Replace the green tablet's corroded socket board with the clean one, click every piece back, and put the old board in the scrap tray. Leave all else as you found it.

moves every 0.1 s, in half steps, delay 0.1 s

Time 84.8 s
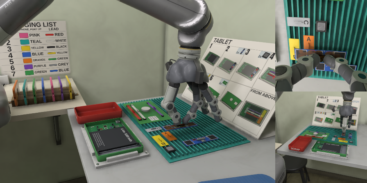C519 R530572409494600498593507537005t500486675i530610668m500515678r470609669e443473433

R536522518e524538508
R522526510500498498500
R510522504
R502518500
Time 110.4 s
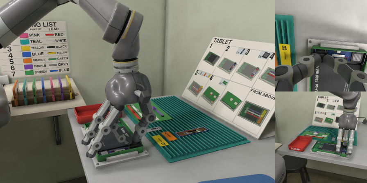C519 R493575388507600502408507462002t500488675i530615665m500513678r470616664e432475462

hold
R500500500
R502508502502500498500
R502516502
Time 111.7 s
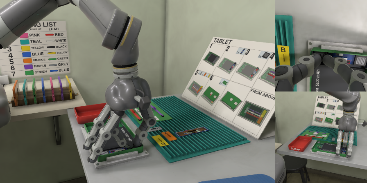C519 R493578388509600503408509462002t500488675i530616664m500513678r470616664e433476462

R500494500t500494501i500509493m500503501r500508493
R498492500500500504500
R496492498498500508500
hold
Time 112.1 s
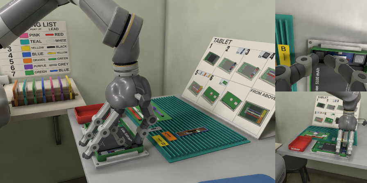C519 R493577388507600503408507462009t500483676i530625657m500516678r470624658e433476462

R498498500t500499500
hold
R500500500
Rt500505500m500495500
Rm500494500
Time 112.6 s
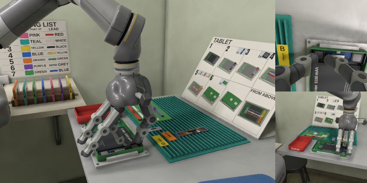C519 R493576388505600502408506462010t500482676i530625657m500516678r470624657e433476462

Rt500505500
Rt500506500m500494500
Rt500502499m500497499
R500506500t500502499i500498502m500496498r500497503
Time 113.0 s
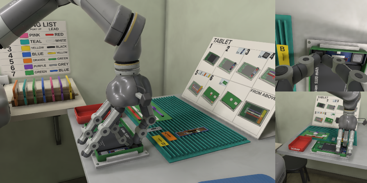C519 R493576388505600502408506462000t500487676i530625657m500510679r470624657e433476462

R500512500t500503499i500496503m500495498r500496504
R500516500i500496504r500495505
R500516500i500497503m500496499r500494505
R500522500i500495504r500497503
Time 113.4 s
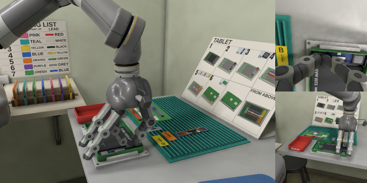C519 R493578388505600502408506462000t500488676i530621660m500508678r470622660e434477462

R500528500i500497502r500499500
Ri500499500r500499500
Rr500499501
Rr500498502
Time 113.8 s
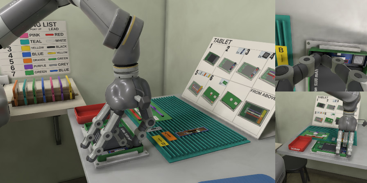C519 R492578388506600503408507462000t500488676i530614666m500508677r470618663e434477462

R502528502
R502524502i500505496m500497500r500498501
R502500502t500499500m500499500r500502498
R502470500t500495500m500506501r500506495
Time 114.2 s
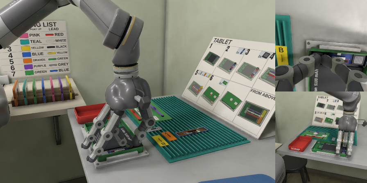C519 R492578388506600503408507462000t500488676i530614666m500508677r470616664e434477462

R500440500t500491500i500505496m500510500r500509493
R498426500i500505496
R500438500i500505496
R500456500i500505496
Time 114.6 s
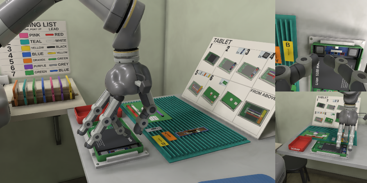C519 R492567388505600502408506462011t500482676i530617664m500516678r470624658e430472461

R500478500i500505496
Ri500505495
hold
R500500500i500504496
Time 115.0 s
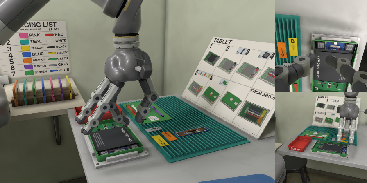C519 R493561388505600502408506462016t500479676i530621660m500518678r470625657e428469460

hold
Rt500490504m500510504
Rt500466508m500534507
Rt500442504m500557503
